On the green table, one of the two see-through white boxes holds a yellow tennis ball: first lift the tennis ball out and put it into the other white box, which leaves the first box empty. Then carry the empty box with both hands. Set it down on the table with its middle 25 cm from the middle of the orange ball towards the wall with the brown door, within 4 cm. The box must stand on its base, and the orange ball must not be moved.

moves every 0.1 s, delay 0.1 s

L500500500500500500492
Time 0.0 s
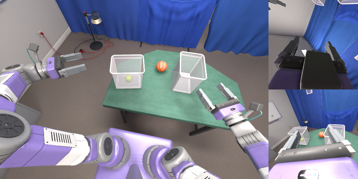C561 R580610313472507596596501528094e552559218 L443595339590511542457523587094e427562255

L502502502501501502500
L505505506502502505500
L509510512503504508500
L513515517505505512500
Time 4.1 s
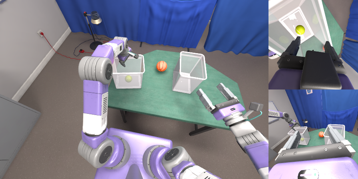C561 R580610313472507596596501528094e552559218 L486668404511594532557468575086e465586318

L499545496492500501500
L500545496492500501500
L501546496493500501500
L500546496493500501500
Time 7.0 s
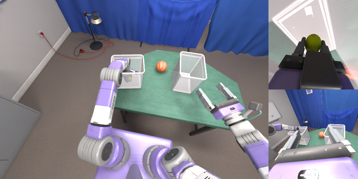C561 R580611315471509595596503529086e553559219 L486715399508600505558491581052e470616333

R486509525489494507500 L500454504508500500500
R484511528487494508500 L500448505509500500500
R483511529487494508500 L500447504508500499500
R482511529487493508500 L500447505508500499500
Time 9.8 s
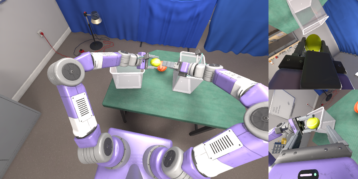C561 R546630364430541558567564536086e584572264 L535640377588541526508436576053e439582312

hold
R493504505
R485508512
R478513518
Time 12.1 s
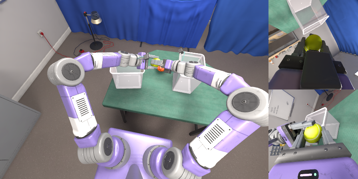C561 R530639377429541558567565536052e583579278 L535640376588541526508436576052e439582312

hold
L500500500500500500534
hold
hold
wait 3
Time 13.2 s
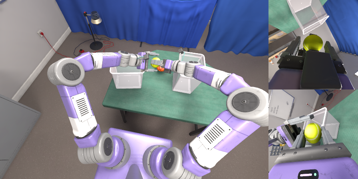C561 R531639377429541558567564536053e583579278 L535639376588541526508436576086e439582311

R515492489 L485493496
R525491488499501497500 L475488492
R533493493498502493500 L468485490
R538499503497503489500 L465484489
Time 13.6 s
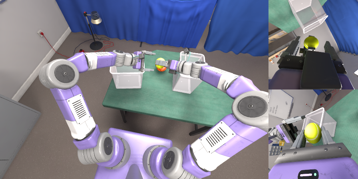C561 R541636373432545558571562534052e583575272 L525635374588541526508435576086e434577305

R542505512496504485500 L467485490500500500500
R545508517495505483500 L474489493
R546508518495505482500 L483493495
R546508519495505482500 L492496498
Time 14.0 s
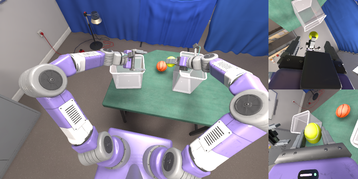C561 R560639379449563559586545526052e580575275 L514630370588541526507435576086e431573296

R546508519495506482500
R546508519495506482500 L500500500
R546508518495505482500
R546508518495505482500
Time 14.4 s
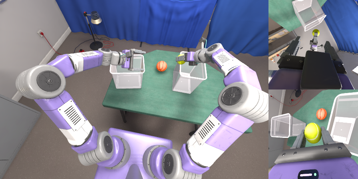C561 R579642387472578556596522516052e576579284 L513629370588541526508435576086e431572295

R546508518495506481500
R546509518495506481500
R546510517495505482500
R545514516495505483500
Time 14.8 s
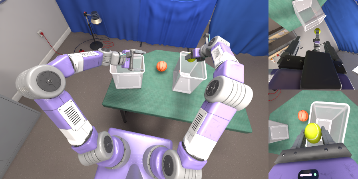C561 R600646394499586550600496507052e573587295 L513629370588541526508435576086e431572295

R540518515496505484500
R528520511497504488500
R515518505498502493500
R507511501
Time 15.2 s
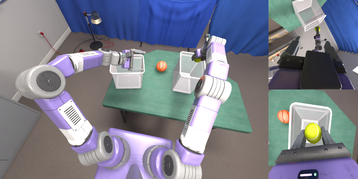C561 R612653399517587545598479503052e572598303 L513629370588541526508436576086e431572295

R502504500
hold
hold
R499510499499500500500
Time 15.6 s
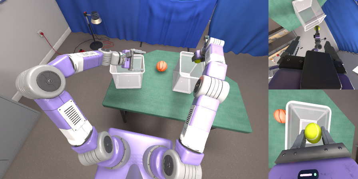C561 R613655399518587545598479503052e572599304 L513629370588541526508435576086e431572295

R498523497497500501500
R497536495495501502500
R497544495495501502500
R496549494494500502500
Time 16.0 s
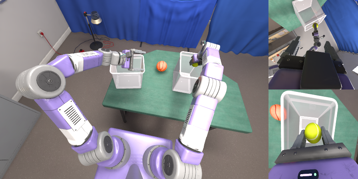C561 R612668397516590540598481503052e572603306 L513629370588541526508435576086e430572295

R496550493493500502500
R496550494493501502500
R496550494493501502500
R495550494494501502500
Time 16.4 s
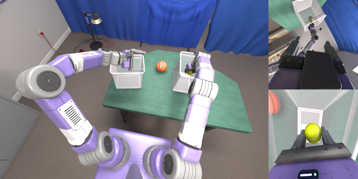C561 R610690394514594530599485504052e572615311 L513629370588541526508435576086e430572295

R496549493494501502500
R496544494494500502500
R497537495495500502500
R497527497496500501500
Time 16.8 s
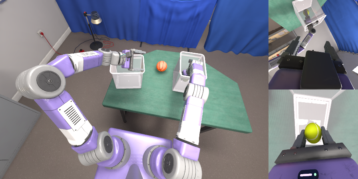C561 R608709392511597522599488505052e573630313 L513629370588541526508435576086e430572295

R499519497497501501529
R499509499
R500503500500500500500
hold
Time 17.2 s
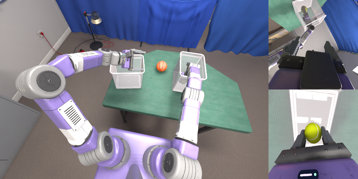C561 R608714391510598519599489504054e573637314 L513629370588541526508435576086e430572295

hold
hold
hold
hold
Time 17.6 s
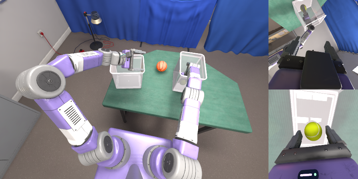C561 R608714391510598519599489504081e573637314 L513629370588541526508435576086e430572295

hold
hold
R501490501501500500500
R502478502503500499500
R503463505505500498500
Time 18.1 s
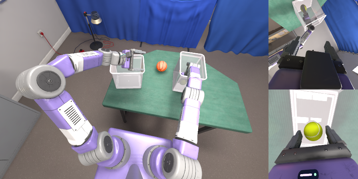C561 R608712392510597520599489504081e573631313 L513629370588541526508436576086e430572295

R503455506506499498500e502459493
R504450506507499498500
R504448506507500498500
R504447506507500498500
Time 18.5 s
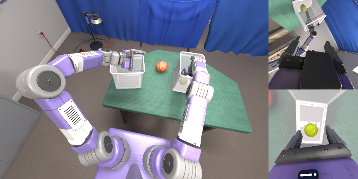C561 R609692394513595530599485504081e573614310 L513630370588541526508435576086e430572295

R504448507507499498500
R505448507507499498500
R505448507506500498469
R504448506506500499500
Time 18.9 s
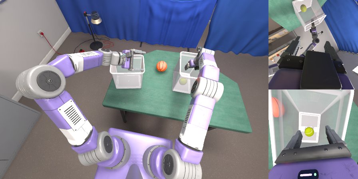C561 R611670397516590540598482503081e573603306 L513630370588541526508435576086e430572295

R502450505506498498500
R494460504503493495500
R485473502500487493500
R480485501499484492500
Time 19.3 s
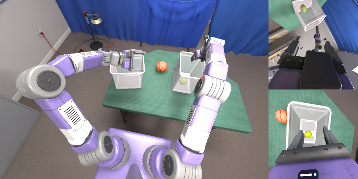C561 R610651399517587546597476509052e571596302 L513630370588541526508435576086e430572296

R480492501499483492500
R480498500499483492500
R479500500499483492500
R479500500499483491500
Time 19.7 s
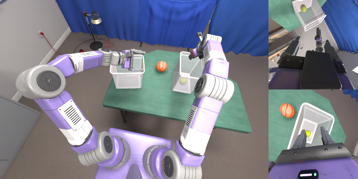C561 R602648399516586549588465532050e568590299 L513630370588541526508435576086e430572295

R478500500499483491500
R479500500498483492500
R479500500498483492500
R480501500499483492500
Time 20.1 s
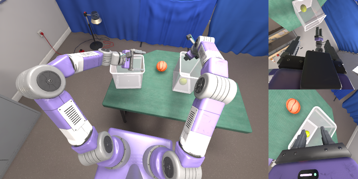C561 R592648399514585551572456554050e565586297 L513630370588541526508435576086e430572295

R479501500499483492500
R478500499499483492500
R478500500499483492500
R479500500499484491500
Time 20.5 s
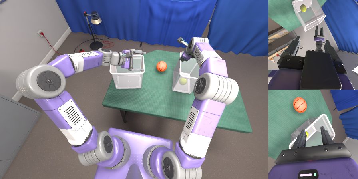C561 R583648399511584553549449570050e564583295 L513630370588541526508435576086e430572295

R481501500499485492500
R487500500499490495500
hold
hold
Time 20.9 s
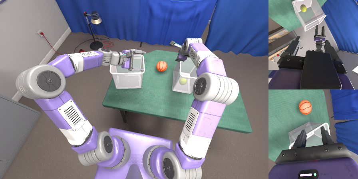C561 R577648399510584554531446578050e562582295 L513630370588541526508435576086e431572295

hold
hold
R492500500500493497500
R483501500499486493500 L499500501500500500464
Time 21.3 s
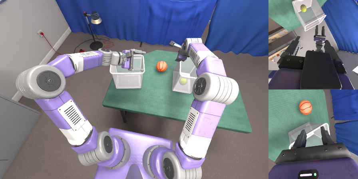C561 R575648399509584554527446580050e562582295 L513630370588541526508435576086e430572295

R478501499499483492500 L496502502502501503500
R477500499499483492500 L491504504503503506500
R479499500499483491500 L486505506505505510500
R479500500498483491500 L482508507507506513500
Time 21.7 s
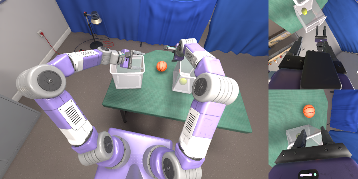C561 R566648399506584555499445584050e561581294 L510631372585547524516433573058e431572296

R479501499498483492500e500501500 L479509509508506515500
R479501499499483492500e501501500 L478509509508507515500
R480501499499483492500 L477509510508507516500
R478500500499483492500 L477510510507507516500
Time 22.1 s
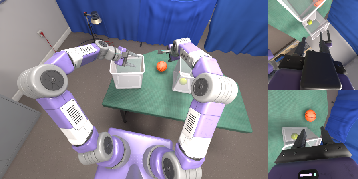C561 R557648399502584554471449581050e560581294 L500635376575562523538431561050e432572296

R478501500499483492500 L477509510507507516500
R478501499499483491500 L477509510508507516500
R479501499499484491500 L477509510508507516500
R479501499499484492500 L477509510508507515500
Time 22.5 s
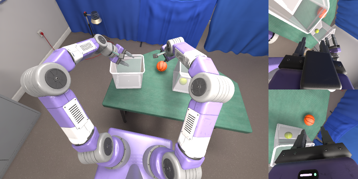C561 R548648398500585553445456571050e558581295 L490639380561576523560436548050e434572297

R479501499498483492500 L477508510508507515500
R479501499498483492500 L477508511508507516500
R479500500499483492500 L477508511508507516500
R479500499499483492500 L477508511508507516500
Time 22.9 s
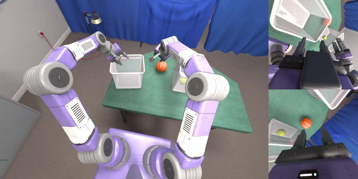C561 R539649398497586551424465555050e556582297 L480642385545585527578447534050e436572299

R479501499499483491500 L476508511508507516500
R479501499499483491500 L477507511508507515500
R479501499499483492500 L476507511508507515500
R479501499499483492500 L476507511508506516500
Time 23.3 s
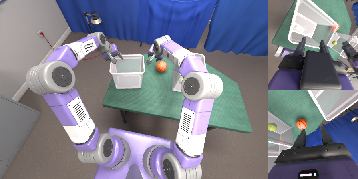C561 R530649398496587548409477534050e553584299 L470645389529590534591463519050e437572299

R480502499499484492500 L477508511508507516500
R479502499499484492500 L477508511508507516500
R480505499499484492500 L477510510508506515500
R482506500499485492500 L480511510507506513500
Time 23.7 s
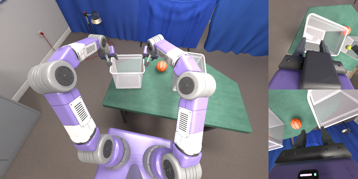C561 R521650397495589546401489511050e550586301 L460649394512590543599484506050e438572300

R487509500499489494500 L485513508505505510500
R491511500499493497500 L491513505504503507500
R496507500500497499500 L496508502
hold
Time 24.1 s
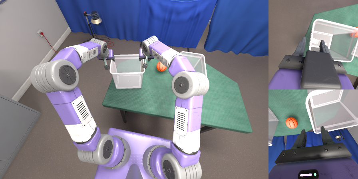C561 R517654397495590544400495499050e547588303 L456654397504588548600495500050e439573301

R500500499500500500500
hold
hold
hold
R500508502 L500507502
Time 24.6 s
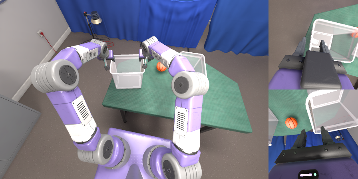C561 R517654397495590544400495499050e547588303 L455654397504588548600495501050e439573301

R499517504 L500516504
R500526507 L500527507
R499531508 L500532508
R499532508 L500532508
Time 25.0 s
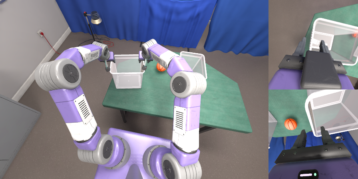C561 R517662399495590544400495499050e546593306 L456662399504588548600495501050e440577306

R499528507 L501528507
R499522505 L501522505
R500516503 L500515503
L500507502
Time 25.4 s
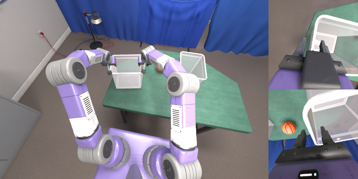C561 R516673402495590544400495499050e545598309 L456673401504588548600495501050e442581311

R500502500
hold
R500500500500499500460 L500500499500500500460
R500500500500499500460 L500500500500500500460
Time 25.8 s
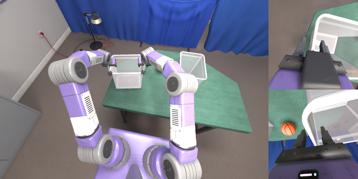C561 R516675402495590544400495499050e545599310 L456674402504588548600495501050e442581312

R500500500500500500460 L500500500500500500460
R500500500500500500460
R500500500500500500468
L500500500500500500461
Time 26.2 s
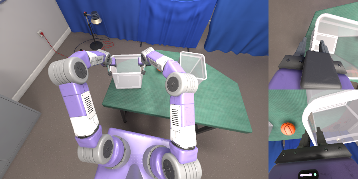C561 R516674402495589544400495498013e545599310 L456674402504588548600495501032e442581312

hold
hold
hold
hold
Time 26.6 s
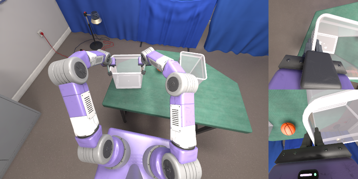C561 R516675402495589544400495499013e545599310 L456674402504588548600495501014e442581312

hold
hold
R500492500 L501491500
R500482499 L501481500
R504471496500502500500 L505471501500502500500
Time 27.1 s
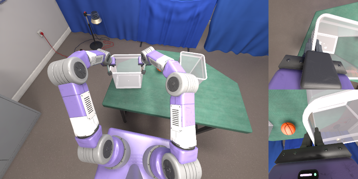C561 R516671402495590544400495499013e545597309 L456671401504588547600495501014e442580310

R508467491500505499500 L509467500500504500500
R516473483501508500500e510474483 L517473501500508500500
R522483476501512500500e512472479 L525483501501512500500
R525491473500513500500 L530492501500513500500
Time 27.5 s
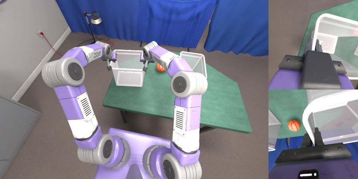C561 R523660395500589545401495511013e549587302 L463660402510588547599495489014e441578308

R524496473499513500500 L530497501500513500500
R523499473499513500500 L531500501500514500500
R523500473500513500500 L531500500500514500500
R522499473500513500500 L533500500501514500500
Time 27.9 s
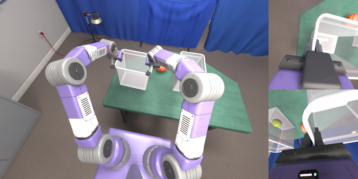C561 R533660383509589544405495531013e551578293 L476659402519588544595495469014e442580310

R522499473500513500500 L533500499501513500500
R521499473499513500500 L534500499500514500500e503509510
R520500474499514500500 L534499499500514500500
R520500474499514500500 L535500499500514500500
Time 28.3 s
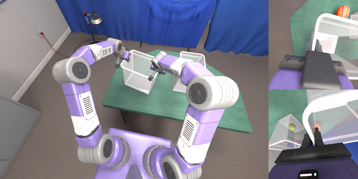C561 R542660372518589541413495549013e552571285 L490659402527588539587495451014e444584315

R520500474500513500500 L537500498501513500500
R521499475500513500500 L538499497501513499500
R520499475499513500500 L539499496500513499500
R520500475499514500500 L541500496500514500500
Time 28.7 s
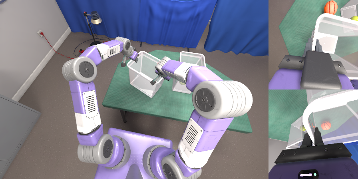C561 R551660361526589537425495566013e553567278 L506659401534588532575495434014e449588319

R521500476499514500500 L543500496501514500500
R522500477500513500500 L544500495501513499500
R521500478500513500500 L543500495501513499500
R520504481499512500500 L540504495500512499500
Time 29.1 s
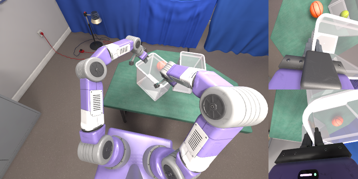C561 R560660351533589531440495579013e554565272 L524659399540588525560495420014e458594324

R518509484499510501500 L536509495500510499500
R513516489499507501500 L527516496500507500500
R508522494499504500500 L516521498501504499500
R503524498 L507523499501502499500
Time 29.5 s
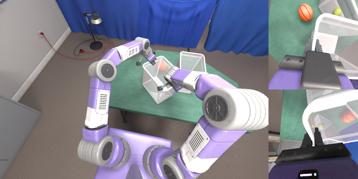C561 R566666345536589527449495586013e554565273 L535666397543588520551495414014e465600328

R500522499 L503522499
R500518500 L501518499
R499514500500500501500 L500513499
R499508501 L500507499
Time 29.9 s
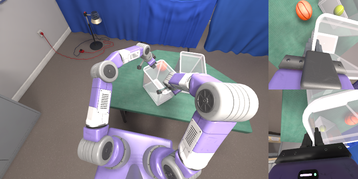C561 R567674345536589527449495586013e552567278 L536674397543588520550495414014e465603329

L499503500
hold
hold
R499501501500500500537 L500500499500500500536
hold
